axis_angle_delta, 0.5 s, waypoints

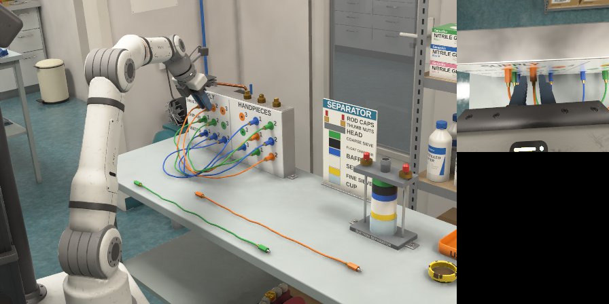R 555 451 166, 48 14 -86, 28 -96 0, 19. Base. Camera -160 -1192 722, 40 84 -37, 89 -45 -6

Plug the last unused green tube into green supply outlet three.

position: -8.9 -3.3 0.2; rotation: 0.00 0.01 1.00 27.7
